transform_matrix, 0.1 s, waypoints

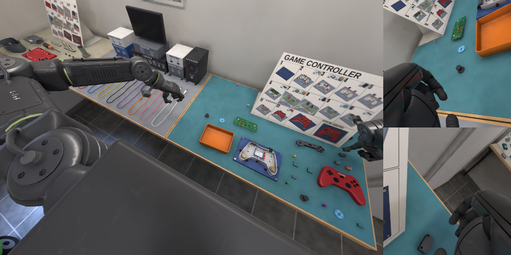R 612 -477 44, 0 0 -100, 24 -97 0, 22, tips 13 15 91, 14 64 92, 5 37 63, -8 34 56, -17 33 50. L 432 300 123, 0 0 -100, -64 77 0, 12, tips 14 -22 90, 14 -57 92, 6 -37 63, -9 -34 56, -18 -33 50. Base. Head 29 59. Camera 114 33 569, 45 25 -86, 48 -88 0
right matrix: 0.970 0.243 0.000 0.612 0.243 -0.970 0.005 -0.477 0.001 -0.005 -1.000 0.044; gripper: 0.022; thumb: 0.013 0.015 0.091; index: 0.014 0.064 0.092; middle: 0.005 0.037 0.063; ring: -0.008 0.034 0.056; little: -0.017 0.033 0.050
left matrix: -0.769 -0.640 0.002 0.432 -0.640 0.769 -0.001 0.300 -0.001 -0.002 -1.000 0.123; gripper: 0.012; thumb: 0.014 -0.022 0.090; index: 0.014 -0.057 0.092; middle: 0.006 -0.037 0.063; ring: -0.009 -0.034 0.056; little: -0.018 -0.033 0.050
base: 0.000 0.000 0.000
head: 0.502 1.024

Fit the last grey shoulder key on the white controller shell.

right matrix: 0.973 0.232 0.004 0.613 0.232 -0.973 -0.002 -0.478 0.003 0.002 -1.000 0.029; index: 0.013 0.064 0.091; little: -0.017 0.033 0.049
left matrix: -0.769 -0.639 0.005 0.432 -0.639 0.769 -0.002 0.299 -0.002 -0.004 -1.000 0.123; gripper: 0.013; thumb: 0.014 -0.021 0.090; index: 0.015 -0.057 0.091; middle: 0.006 -0.037 0.061; ring: -0.009 -0.034 0.055
base: 0.000 0.000 0.001
head: 0.496 1.022
